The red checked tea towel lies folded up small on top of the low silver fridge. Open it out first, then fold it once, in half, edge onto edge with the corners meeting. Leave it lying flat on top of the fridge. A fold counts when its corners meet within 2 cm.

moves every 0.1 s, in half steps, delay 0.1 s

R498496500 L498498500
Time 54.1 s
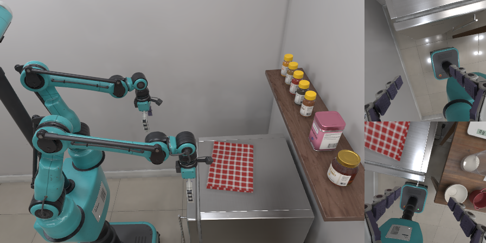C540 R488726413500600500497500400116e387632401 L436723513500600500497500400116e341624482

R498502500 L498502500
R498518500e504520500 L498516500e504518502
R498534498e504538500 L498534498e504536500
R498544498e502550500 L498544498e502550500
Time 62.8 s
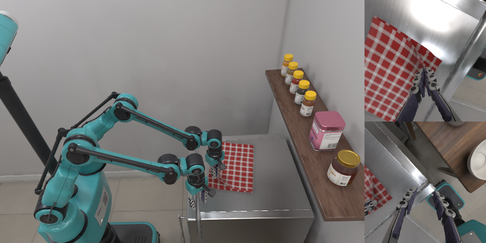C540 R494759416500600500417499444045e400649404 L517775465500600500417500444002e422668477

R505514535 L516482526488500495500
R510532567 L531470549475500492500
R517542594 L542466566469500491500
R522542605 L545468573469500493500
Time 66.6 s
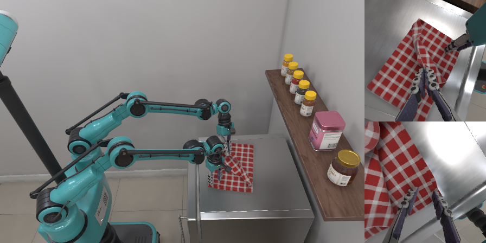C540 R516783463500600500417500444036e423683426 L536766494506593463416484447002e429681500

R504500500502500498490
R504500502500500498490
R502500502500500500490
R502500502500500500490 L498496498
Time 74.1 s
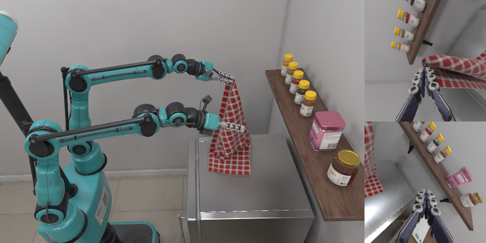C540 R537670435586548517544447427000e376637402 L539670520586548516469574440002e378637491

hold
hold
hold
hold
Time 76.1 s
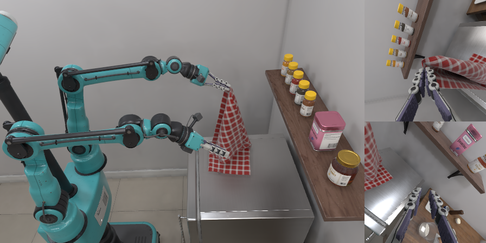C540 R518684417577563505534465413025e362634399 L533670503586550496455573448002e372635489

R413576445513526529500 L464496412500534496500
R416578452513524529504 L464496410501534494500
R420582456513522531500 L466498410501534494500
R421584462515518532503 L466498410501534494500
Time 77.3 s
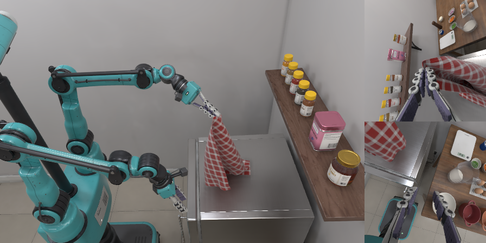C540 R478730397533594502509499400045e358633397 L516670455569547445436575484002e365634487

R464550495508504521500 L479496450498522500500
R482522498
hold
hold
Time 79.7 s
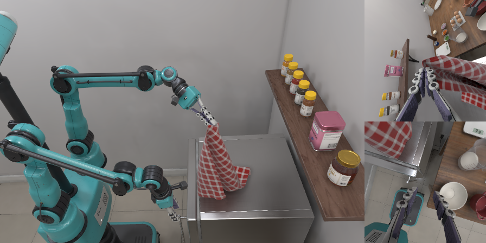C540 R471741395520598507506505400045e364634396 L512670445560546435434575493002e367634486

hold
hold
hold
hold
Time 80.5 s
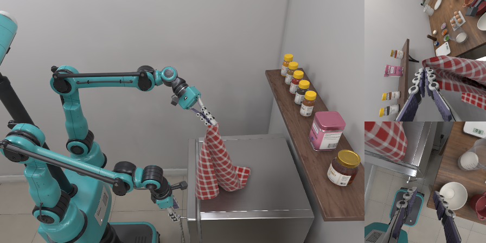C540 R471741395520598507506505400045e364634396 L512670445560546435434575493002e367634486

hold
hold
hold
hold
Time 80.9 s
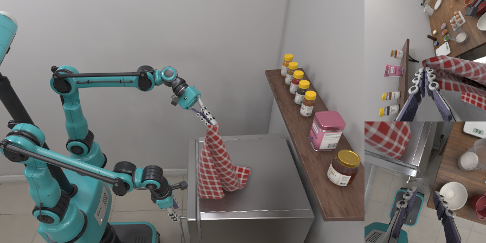C540 R471741395520598507506505400045e364634396 L512670445560546435434575493002e367634486

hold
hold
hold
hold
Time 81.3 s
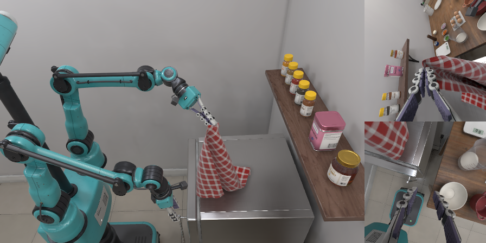C540 R471741395520598507506505400045e364634396 L512670445560546435434575493002e367634486

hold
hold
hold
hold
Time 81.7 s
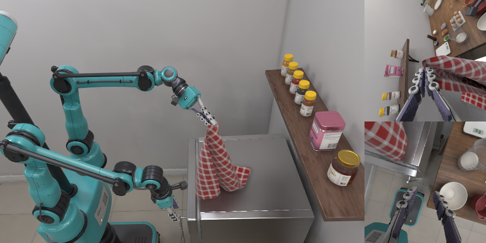C540 R471741395520598507506505400045e364634396 L512670445560546435434575493002e367634486

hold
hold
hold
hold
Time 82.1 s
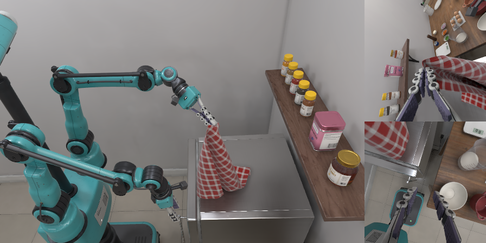C540 R471741395520598507506505400045e364634396 L512670445560546435434575493002e367634486

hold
R506502505498494500500 L501508528
R513506507496488502500 L505522557502502502500
R521508512496486502500 L509532577
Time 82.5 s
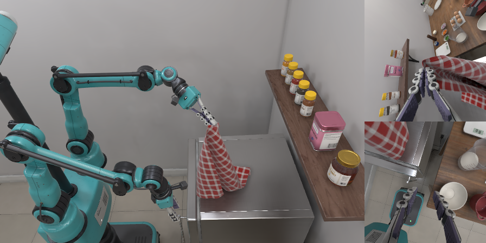C540 R471741396520598507507505400045e364634396 L513670446560547435434575493002e367634486

R523510514496484502500 L512536582
R523510514496484502500 L510540579
R523512516496482504500 L509542577502498502500
R526514519496482504500 L509544575504498502500
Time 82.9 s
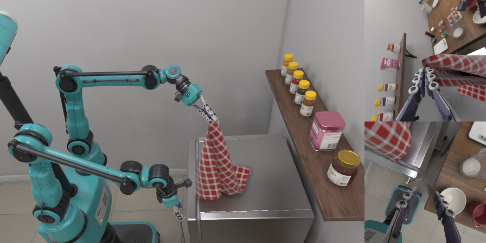C540 R475744398518598506517502401045e370635396 L515677460559547435434575494002e371635489

R530518521496480504500 L509546571506498503500
R532522521498480504500 L509550569506498503500
R534524523498478504500 L510554567506498505500
R534524525498478504500 L510556567506496505500
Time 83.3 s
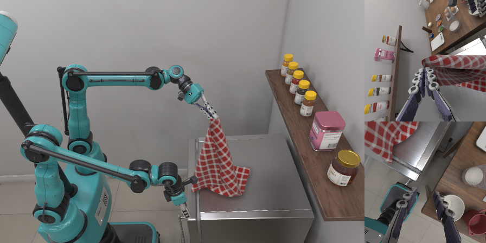C540 R481747402514599505529501404045e378637397 L517686474559549436433574495002e376636491

R536524528495478506500 L508556565505496507500
R536524528495480506500 L508558563505496507500
R534522527495480506500 L508558561506496505500
R534522525498480504500 L508560561506496505500
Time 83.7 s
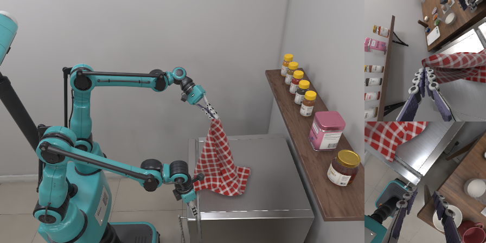C540 R487752407510599504541499409045e388642399 L519697486559553439430572495002e381638495

R532520525498480504500 L506560559508496505500
R532520525497480506500 L506560559507494507500
R532520525497482506500 L507562555507494507500
R532518525497482506500 L507562555505494507500
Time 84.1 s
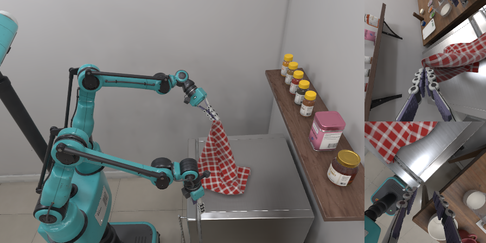C540 R494757411507600503553499415045e396646401 L520709497559557442429570496002e387641499

R532518525498482504500 L507560551505494507500
R532516523498482504500 L505560551505494507500
R530516521496484504500 L504560547506492505500
R528514521496484504500 L504560545506492505500
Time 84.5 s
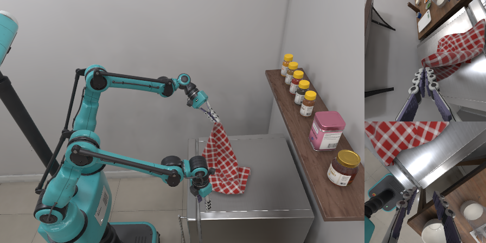C540 R500761416503600502562500422045e404652404 L522721507559561446426567495002e393645503

R524512520498486504500 L504554541506492505500
R517508514 L501534526
R508502505500496502500 L499514510504498502500
hold
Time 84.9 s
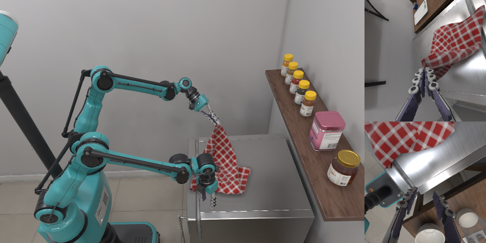C540 R505763420500600500568500427045e409657406 L523731514560563451425566493002e397648506

R496496498
hold
hold
hold
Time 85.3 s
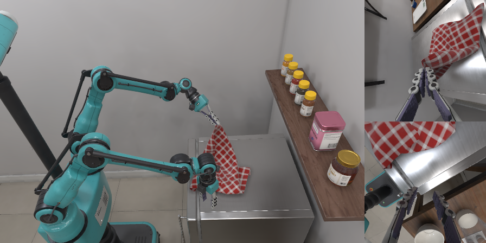C540 R505764420500600500569500427045e410657406 L523731515559564451424565494002e397648506

hold
L498494496
hold
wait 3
R510496539500498500500
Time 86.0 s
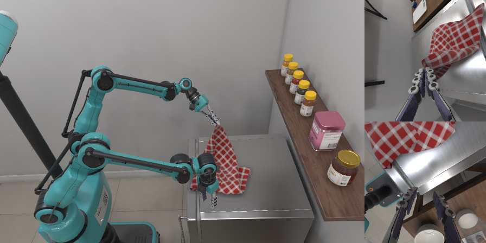C540 R505764420500600500569500427045e410657406 L523731514559564451424565494002e397648506

R521498578500494500500
R530500609500492500500
R529502613500492498500 L498498500
R527504611500492498500
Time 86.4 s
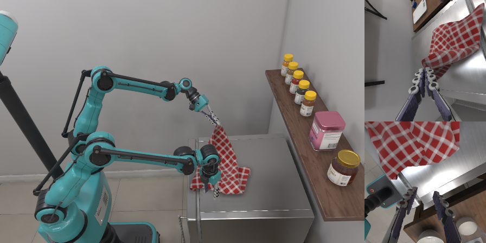C540 R509764434499600499571500430045e413661411 L523731514559564451424565494002e397648506

R526508607502492498500
R523514599502494500500
R520516584502496500500
R511512553
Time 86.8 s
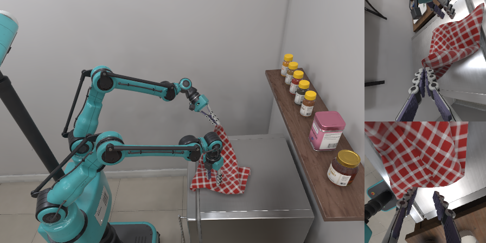C540 R514766453500600499574500433045e417669420 L523731514559564451424565494002e397648506

R504504524502498498500
hold
hold
hold
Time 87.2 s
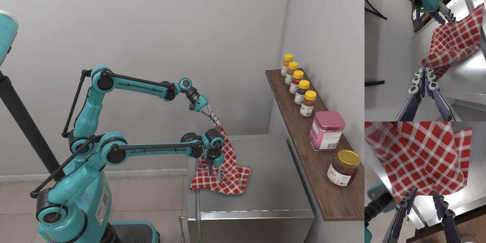C540 R515768459500600500575500434045e419673423 L523731514559564451424565494002e397648506

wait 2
R498496496
hold
R498496496
hold
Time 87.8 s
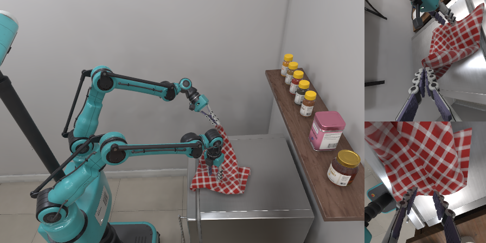C540 R515768458500600500575500434045e419673423 L523731514559564451424565494002e397648506

hold
R497528508500504500490
R499560514500508500500
R499572514
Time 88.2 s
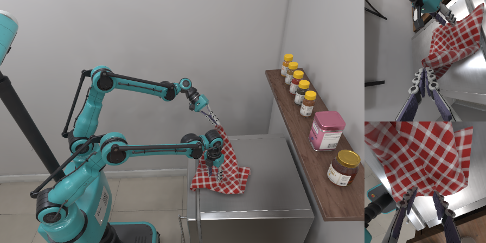C540 R515770459500600500574500433043e419674423 L523731514559564451424565494002e397648506

R499560506
R498540500500500500504
R496524498500500500510
R496514498
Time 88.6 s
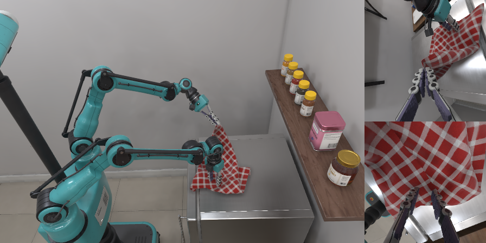C540 R515781461500600500573500431039e422680425 L523731514559564451424565494002e397648506

R498508500
R498504500
hold
hold
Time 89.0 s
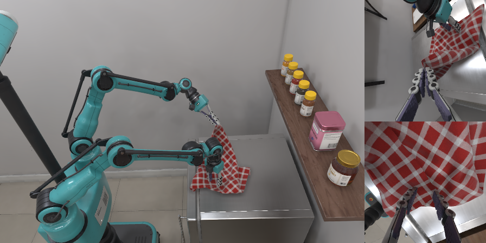C540 R515782461500600500572500431045e423681425 L523731514559564451424565494002e397648506

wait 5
R496502500502500502490
R496502502
R496502502502500502490
R494502503500500500490
R494502503500500500490
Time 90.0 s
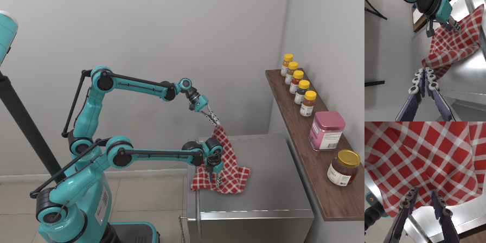C540 R515782461500600500572500431036e423681425 L523731514559564451424565494002e397648506

R494502503500500500490
R494502503500500502490
R496502504502498502490
R496502502502498500491
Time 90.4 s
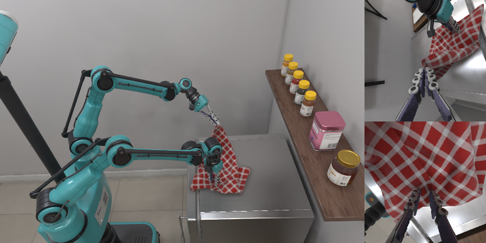C540 R514783461500600500572500431017e422680426 L523731514559564451424565494002e397648506

R496500502500500500492
R494500501500500500495
R494500503
hold
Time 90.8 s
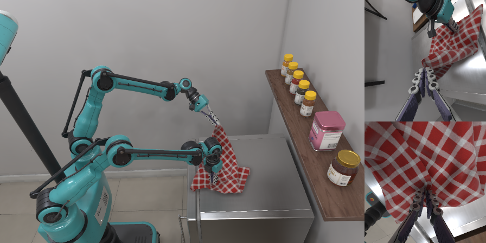C540 R514783462500600500572500431007e422680426 L523731514559564451424565494002e397648506

R494496503
R494488503
R489468507
R487444509
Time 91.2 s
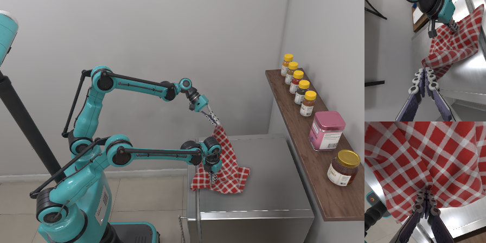C540 R513783463500600501573501431000e422679426 L523731514559564451424565494002e397648506

R489420507
R494412501
R496434498
hold
